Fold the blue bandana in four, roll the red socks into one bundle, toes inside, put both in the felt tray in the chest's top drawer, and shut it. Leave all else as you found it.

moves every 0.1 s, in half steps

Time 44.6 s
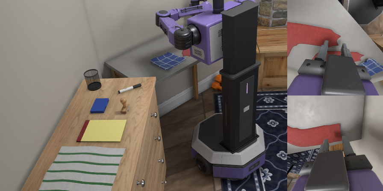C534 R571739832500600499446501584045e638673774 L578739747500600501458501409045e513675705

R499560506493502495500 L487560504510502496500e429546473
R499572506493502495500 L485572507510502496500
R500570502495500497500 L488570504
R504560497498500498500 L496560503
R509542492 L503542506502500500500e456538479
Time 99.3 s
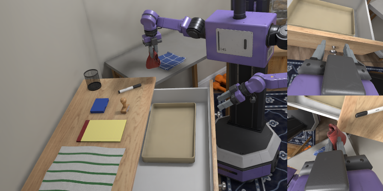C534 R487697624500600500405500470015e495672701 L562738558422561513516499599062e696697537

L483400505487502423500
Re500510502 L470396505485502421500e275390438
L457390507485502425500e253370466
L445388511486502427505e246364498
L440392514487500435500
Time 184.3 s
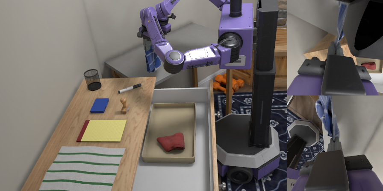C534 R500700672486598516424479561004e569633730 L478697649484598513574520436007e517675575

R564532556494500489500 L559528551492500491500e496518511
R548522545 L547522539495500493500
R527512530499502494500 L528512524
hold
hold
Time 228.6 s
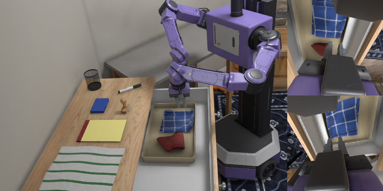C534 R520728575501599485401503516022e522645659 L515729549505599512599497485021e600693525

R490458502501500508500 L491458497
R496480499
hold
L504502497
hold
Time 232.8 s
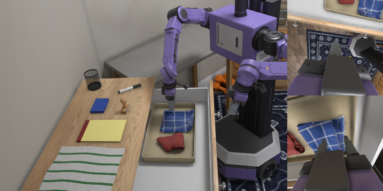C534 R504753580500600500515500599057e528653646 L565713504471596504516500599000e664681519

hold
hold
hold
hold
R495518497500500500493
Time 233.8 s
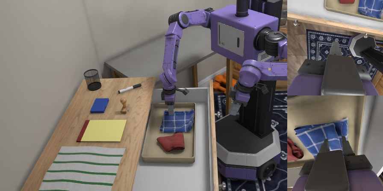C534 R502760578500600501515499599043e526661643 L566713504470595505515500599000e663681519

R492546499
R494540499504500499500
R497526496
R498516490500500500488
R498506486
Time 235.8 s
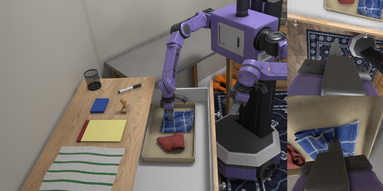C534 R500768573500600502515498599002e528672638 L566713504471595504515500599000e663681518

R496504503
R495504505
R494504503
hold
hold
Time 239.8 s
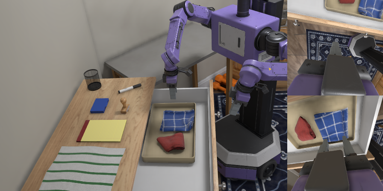C534 R507727570499600501515500599048e533647645 L566713504470595505515500599000e662681518

hold
hold
hold
hold
R506500497500500500500
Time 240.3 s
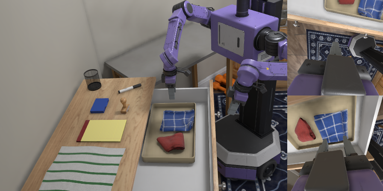C534 R506728571500600500515500599051e533646645 L565713504471596504515500599000e662681518

hold
hold
hold
hold
hold
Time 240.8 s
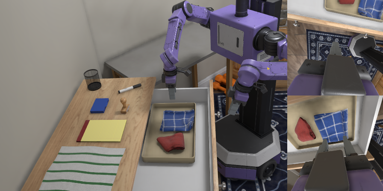C534 R506728571500600500515500599051e534646645 L565713504471596504515500599000e663681519

hold
hold
R500496522500490500500e482484527 L500512500500500502500
R496490547500476500500 L498524500
R492478585500458500500 L496540503501500504500
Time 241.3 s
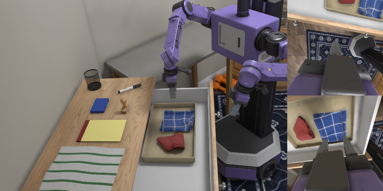C534 R507727573500600501510499599051e532645648 L566714504470595505515500599000e663681518

R491472613500444500503 L493552505501500506500
R490466635500432500500 L492560503501500508500
R494464645500426500500e468442647 L496566501501500508500
R497460649502424500500e470458657 L498568500501500508500
R499460648502422500500 L500570500501500508500
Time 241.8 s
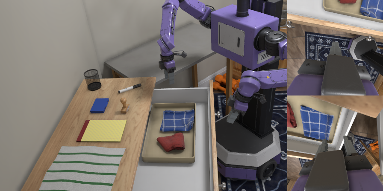C534 R504720599500600499466501594054e525632673 L564726504466594505516500599000e665682519

R499460650504422499500 L502570500501500508500
R501460650504422499504 L504570497502500510500
R502458648504422499500e495518673 L504570497502500510500
R504458647502422502503e499536677 L505570495502500510500
R504456645502422502500e505556678 L505570495502500510500
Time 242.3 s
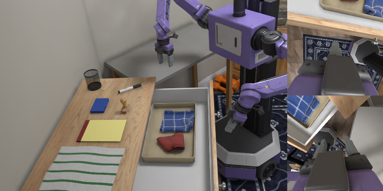C534 R502713630500600499422501562060e524632706 L562739505461592506516500599000e669682521

R505458641502426502500e514572668 L502568498502500510500
R509464616504438501500e509584640 L486558500502500510500
R512472585504452501500e502588607 L468544503502500510500
R514482546504470501500e495572568 L454528504502500510500
R509490519 L444518505504500510500
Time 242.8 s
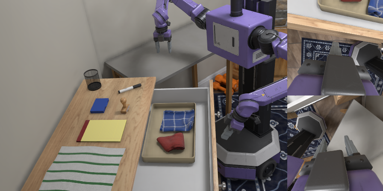C534 R502706653500600499403500525060e527643731 L557750506455589506515501599000e667684520

L427508510502500510500e414540474
L411504515502500512500
L397504517502500514500
L374504521505502519500
R493504497 L360502524505502519500
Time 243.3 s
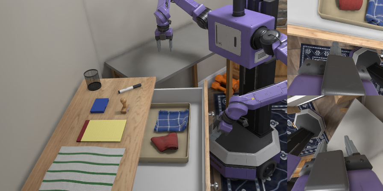C534 R504705653499600500403499523060e527644732 L542750507449586507515500599000e655690517

R486506502 L354502526503502518500e369548492
L353500529501500518500
R479512508 L351500529501500518500
R479514508 L351498531501500518500
L353498529503500518500
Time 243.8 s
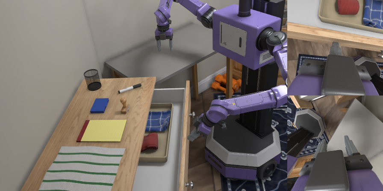C534 R503705654499600500403499523060e526647734 L517751511439579509515500599000e632698516

L363496527503500518500e395526526
L370496526503502520500
L377496527503502520500
L379494526503502520500
L380494524503502520500
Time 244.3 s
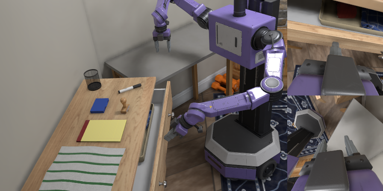C534 R501706655500600500403500523060e526646733 L490751515432572510515501599000e613703522

L388492523503502520500
L408492521
L432492518
L450492515
L460492513
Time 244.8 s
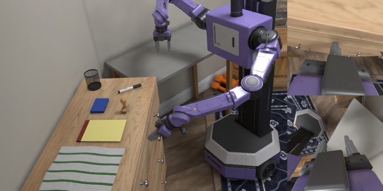C534 R502706654500600500403500523060e527644732 L472751518427567511515501599000e599704529

L462492513
L462492515
hold
R504504501 L507508503500502500510
L510508500500500498505
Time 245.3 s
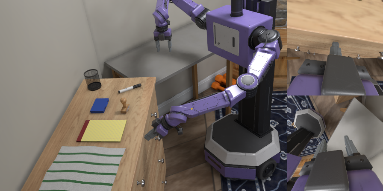C534 R502706655500600500403500523060e527644732 L469750519426566511516501599006e595703532

L510508498
hold
L510500500
R505496493 L514498498500500500508
L528490495500500498500
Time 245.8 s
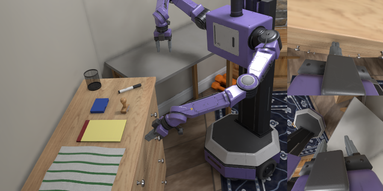C534 R502707655500600500403500523060e527644733 L469751518427567511516501599006e596703531

L546480494501500494512
R504498497 L568468493500500490500
L586458492500500486513
L599452487497500484500e539464469
R503498495 L605450486497500482513
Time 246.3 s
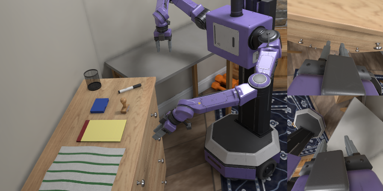C534 R502707655500600500403500523060e527644733 L482744517432572510515501599031e608698523

L607450484499500482500
L605450484499500482511
L601452485499500484500
L593458486499500484505
L575468489500500488500
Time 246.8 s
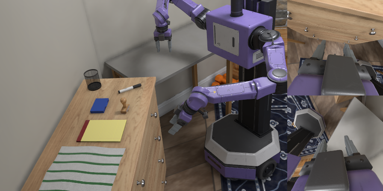C534 R502707655500600500403500523060e527644733 L500734514439579508515501599060e625691516

L553478491500500490500e482484501
L532490495e468496505
hold
hold
hold
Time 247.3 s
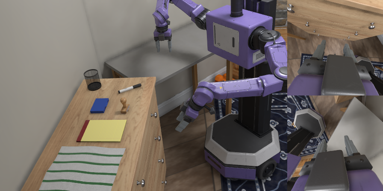C534 R502707655500600500403500523060e527644733 L508730513444582508515500599060e629689515

hold
hold
hold
hold
hold
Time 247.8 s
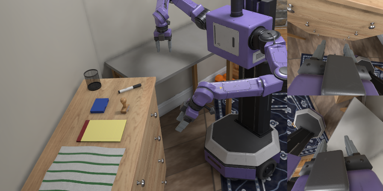C534 R502707655500600500403500523060e527644733 L508730513444583508515500599060e629689515

hold
hold
hold
hold
hold
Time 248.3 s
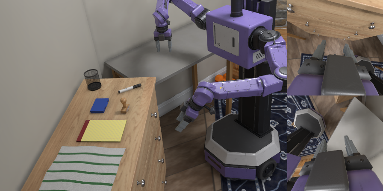C534 R502707655500600500403500523060e527644733 L508730513444583508515500599060e629689515

done
